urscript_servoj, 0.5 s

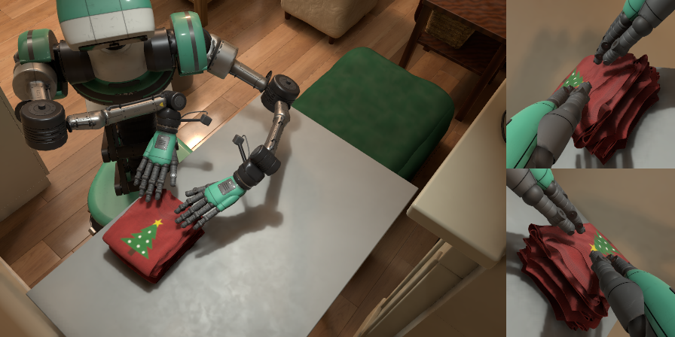R joints 122 -2 -100 112 67 -113 137, 422 67 852, 21 -11 -97, 86 -46 23, 30, tips 56 104 74, 27 143 97, 4 154 102, -18 145 97, -40 123 85. L joints 65 55 -39 99 106 -72 -47, 549 169 850, 5 -23 -97, -22 95 -23, 28, tips 56 -104 74, 27 -144 96, 4 -150 106, -18 -145 98, -40 -122 85. Torso joints 126. Base. Camera 1149 71 1952, -53 18 -83, 25 97 5
servoj([2.1283, -0.0315, -1.7474, 1.9628, 1.1761, -1.9805, 2.3932]) # right
rq_move(175) # right
set_thumb([0.056, 0.104, 0.074]) # right
set_index([0.027, 0.143, 0.097]) # right
set_middle([0.004, 0.154, 0.102]) # right
set_ring([-0.018, 0.145, 0.097]) # right
set_little([-0.040, 0.123, 0.085]) # right
servoj([1.1428, 0.9649, -0.6724, 1.7278, 1.8484, -1.2558, -0.8178]) # left
rq_move(181) # left
set_thumb([0.056, -0.104, 0.074]) # left
set_index([0.027, -0.144, 0.096]) # left
set_middle([0.004, -0.150, 0.106]) # left
set_ring([-0.018, -0.145, 0.098]) # left
set_little([-0.040, -0.122, 0.085]) # left
set_torso([0.126])
set_base([0.000, 0.000, 0.0000])

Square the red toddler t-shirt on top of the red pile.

servoj([2.1373, -0.0294, -1.8022, 1.9699, 1.1598, -1.9327, 2.4102]) # right
rq_move(177) # right
set_index([0.027, 0.144, 0.097]) # right
set_ring([-0.018, 0.145, 0.098]) # right
servoj([1.1148, 0.9490, -0.6793, 1.7183, 1.8354, -1.2245, -0.8412]) # left
rq_move(180) # left
set_middle([0.004, -0.153, 0.102]) # left
set_little([-0.039, -0.122, 0.086]) # left
set_base([0.000, 0.000, -0.0005])
